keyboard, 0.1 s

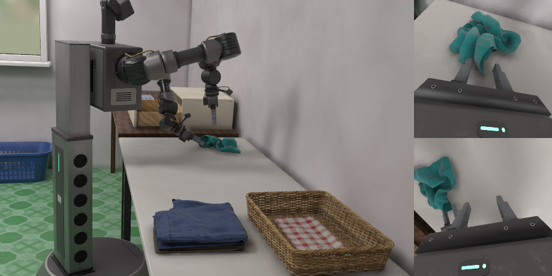R 63 469 2230, 14 99 3, 1 3 -100, 59. L 6 633 2424, 84 50 20, 22 0 -97, 48. Base. Camera 666, 1 24 97, 100 -6 0

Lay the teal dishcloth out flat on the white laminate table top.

L> d2 f1
